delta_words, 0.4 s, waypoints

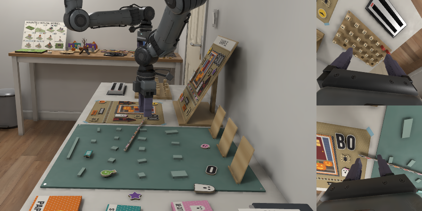R -34 359 1123, 0 100 0, 36 0 -93, 47. L -60 222 1648, 0 100 0, -53 0 85, 94. Base. Camera 1214, 1 29 96, 100 -4 0

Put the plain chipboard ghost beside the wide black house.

R right 47 down 1 near 133 cw 9 L right 0 B500500500
